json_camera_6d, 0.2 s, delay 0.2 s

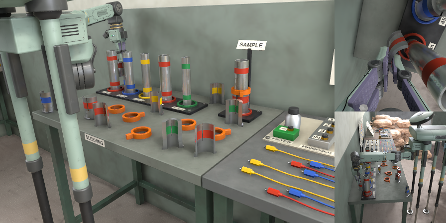R -236 -274 1570, 12 95 28, -40 30 -87, 5. Base. Camera 412, -5 -94 -34
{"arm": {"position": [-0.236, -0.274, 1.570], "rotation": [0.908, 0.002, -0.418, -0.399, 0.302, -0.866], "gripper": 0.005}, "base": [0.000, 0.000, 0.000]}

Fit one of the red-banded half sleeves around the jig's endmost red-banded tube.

{"arm": {"position": [-0.296, -0.262, 1.578], "rotation": [0.951, -0.208, 0.229, 0.268, 0.181, -0.946], "gripper": 0.000}, "base": [0.000, 0.000, 0.000]}
